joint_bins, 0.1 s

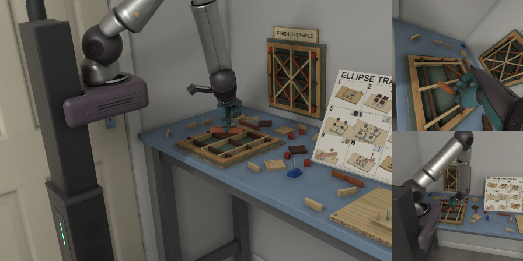R joints 47 53 14 118 -97 -29 16, 418 -89 973, 4 4 -100, 71 70 6, 2, tips 15 38 124, 23 55 125, 6 54 126, -10 43 56, -22 41 51. Torso joints 888. Base. Camera -475 -1225 1508, 53 78 -35, 81 -59 -8

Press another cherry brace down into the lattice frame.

128 134 128 126 132 129 121 0 128 128 128 128 128 128 128 128 128 128 128 128 128 128 128 128 128 128 128
